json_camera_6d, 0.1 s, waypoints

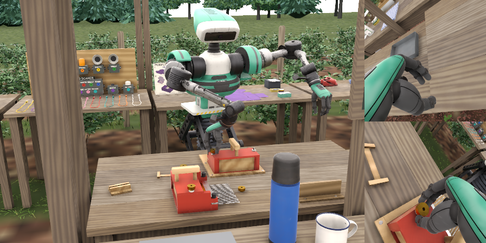R 133 118 1614, 3 96 28, -65 -20 74, 22, tips 15 28 125, 24 65 126, 7 65 126, -10 41 66, -22 39 60. L 676 -48 1883, 4 96 28, -44 -24 86, 32, tips 15 -23 124, 24 -70 126, 6 -70 125, -10 -40 66, -21 -39 59. Base. Camera 1505, -3 -96 -28
{"right": {"position": [0.133, 0.118, 1.614], "rotation": [-0.763, 0.202, -0.614, -0.646, -0.197, 0.738], "gripper": 0.022, "thumb": [0.015, 0.028, 0.125], "index": [0.024, 0.065, 0.126], "middle": [0.007, 0.065, 0.126], "ring": [-0.010, 0.041, 0.066], "little": [-0.022, 0.039, 0.060]}, "left": {"position": [0.676, -0.048, 1.883], "rotation": [-0.895, 0.161, -0.415, -0.444, -0.238, 0.864], "gripper": 0.032, "thumb": [0.015, -0.023, 0.124], "index": [0.024, -0.070, 0.126], "middle": [0.006, -0.070, 0.125], "ring": [-0.010, -0.040, 0.066], "little": [-0.021, -0.039, 0.059]}, "base": [0.000, 0.000, 0.000]}

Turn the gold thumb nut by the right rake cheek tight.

{"right": {"position": [0.131, 0.118, 1.613], "rotation": [-0.908, 0.142, -0.394, -0.418, -0.243, 0.875], "gripper": 0.005, "thumb": [0.016, 0.040, 0.121], "index": [0.023, 0.058, 0.124], "middle": [0.006, 0.060, 0.123], "ring": [-0.010, 0.041, 0.063], "little": [-0.021, 0.040, 0.058]}, "left": {"position": [0.675, -0.048, 1.884], "rotation": [-0.895, 0.162, -0.415, -0.444, -0.236, 0.865], "gripper": 0.032, "thumb": [0.015, -0.023, 0.124], "index": [0.024, -0.071, 0.125], "middle": [0.006, -0.071, 0.125], "ring": [-0.010, -0.040, 0.065], "little": [-0.022, -0.039, 0.059]}, "base": [0.000, 0.000, 0.001]}
